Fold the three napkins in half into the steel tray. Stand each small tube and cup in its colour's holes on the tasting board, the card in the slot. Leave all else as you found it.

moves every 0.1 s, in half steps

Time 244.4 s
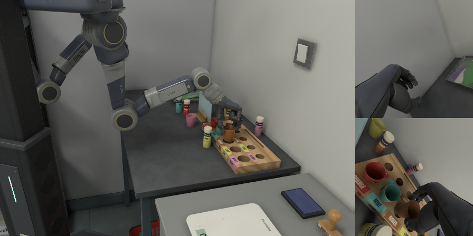C526 R556622489513596475590499544038t515518624i524572625m506572625r490542556l478542551e458603476 L441580594531589534480541411028t515475625i521432626m504432625r488431621l473429609e375597513

R500512498
R498510498m500496499r500501499
R498510498
R498512498
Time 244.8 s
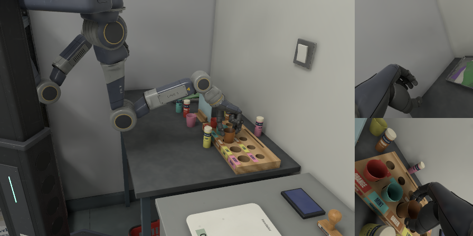C526 R557625489513596475590500544038t515519624i524572625m506572625r490543556l478542551e457603476 L441580594531589534480541411028t515475625i521432626m504432625r488431621l473429609e375597513

R496512498
R496510498
R498510498
R498508500
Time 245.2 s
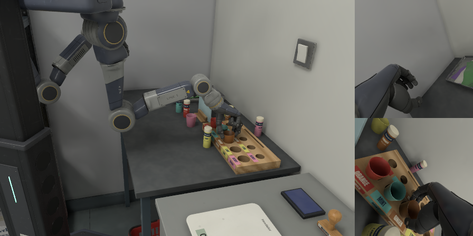C526 R556628489513596475590500544038t515519624i524572625m506572625r490543556l478542551e456604475 L441580594531589534480541411028t515475625i521432626m504432625r488431621l473429609e375597513

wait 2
R498498498
hold
Rt500505500i500498500m500498500
Rt501500500i500499500m500499500
Rt500499500i500501500m500501500
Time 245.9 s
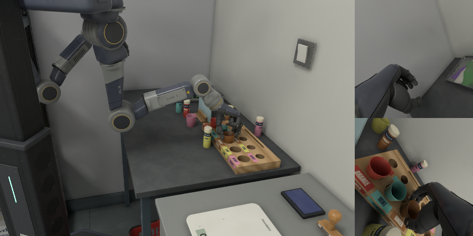C526 R556628489513596475590499544040t515518625i524572625m506572626r490543556l478542551e456604474 L441580594531589534480541411028t515475625i521432626m504432625r488431621l473429609e375597513

Rt500498500i500503500m500503500
Rt500497500i500504500m500504500
Rt500493500i500508500m500509500r500499502l500499501
Rt500493500i500509500m500509500r500498506l500500503
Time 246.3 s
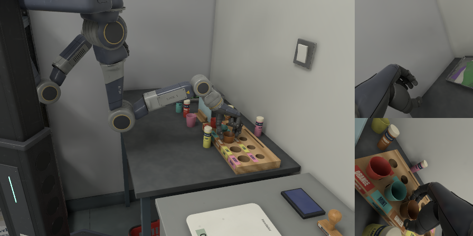C526 R556628489513596475590499544049t515514625i524578625m506578626r490542556l478542551e456604474 L441580594531589534480541411028t515475625i521432626m504432625r488431621l473429609e375597513

Rr500499504l500499504
Rr500499503l501497504
Rr500499505l501498504
Rl501499504
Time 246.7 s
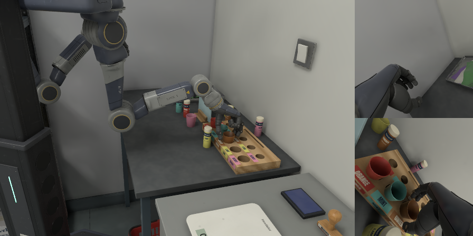C526 R556628489513596475590499544060t515509625i524584625m506584626r490540562l479539556e456604474 L441580594531589534480541411028t515475625i521432626m504432625r488431621l473429609e375597513

Rr500501503
Rr500500502
Rl500500501
R498490498
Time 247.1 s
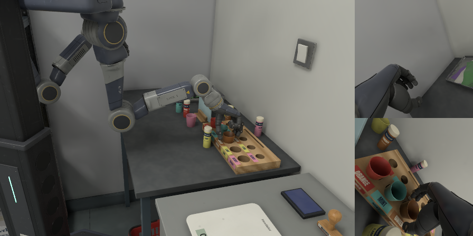C526 R556628489513596475590500544060t515509625i524584625m506584626r490540566l479539559e456604474 L441580594531589534480541411028t515475625i521432626m504432625r488431621l473429609e375597513

R498474498
R498464498
R498462498
R498470498
